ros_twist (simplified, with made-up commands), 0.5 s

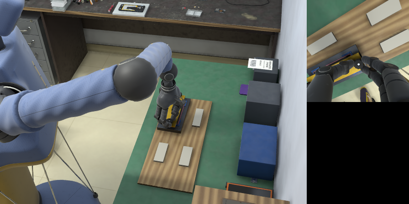R 660 -25 889, 0 1 -100, -76 -64 -1, 18, tips 0 -21 176, 15 19 177, -15 19 178. Camera 577 -1273 2140, 1 74 -68, 100 -6 -5

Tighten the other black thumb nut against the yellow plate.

twist: {linear: {x: 0.000, y: -0.005, z: 0.000}, angular: {x: 0.01, y: 0.01, z: -1.84}}
gripper: {position: 0.003}
thumb: {thumb_x: 0.000, thumb_y: 0.000, thumb_z: 0.000}
index: {index_x: 0.000, index_y: 0.000, index_z: 0.000}
middle: {middle_x: 0.000, middle_y: 0.000, middle_z: 0.000}
